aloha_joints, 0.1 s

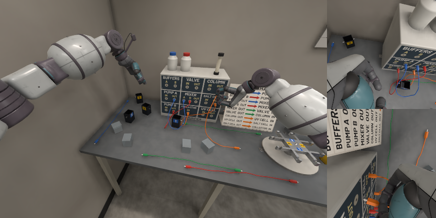R joints 71 55 -26 94 81 -78 159, 841 -365 1056, 70 67 -24, -19 -14 -97, 0, tips 24 46 134, 28 63 136, 9 56 79. L joints 116 29 -74 66 100 -84 55, 867 56 1136, -50 -53 -69, -82 2 58, 7, tips 24 -39 133, 26 -78 135, 9 -54 93. Torso joints 441. Base. Camera 223 -6 1412, 81 -6 -58, -7 -100 0
[2.023, 0.508, -1.287, 1.147, 1.744, -1.466, 0.965, 0.06, 0.024, -0.039, 0.133, 0.026, -0.078, 0.135, 0.009, -0.054, 0.093, 1.243, 0.952, -0.451, 1.648, 1.417, -1.358, 2.776, 0.00, 0.024, 0.046, 0.134, 0.028, 0.063, 0.136, 0.009, 0.056, 0.079, 0.441, 0.000, 0.000, 0.000]

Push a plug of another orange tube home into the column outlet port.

[2.023, 0.508, -1.287, 1.148, 1.744, -1.466, 0.965, 0.06, 0.024, -0.039, 0.133, 0.026, -0.078, 0.135, 0.009, -0.054, 0.092, 1.243, 0.952, -0.451, 1.648, 1.417, -1.358, 2.776, 0.00, 0.026, 0.058, 0.128, 0.031, 0.051, 0.127, 0.009, 0.056, 0.079, 0.441, 0.000, 0.000, 0.000]
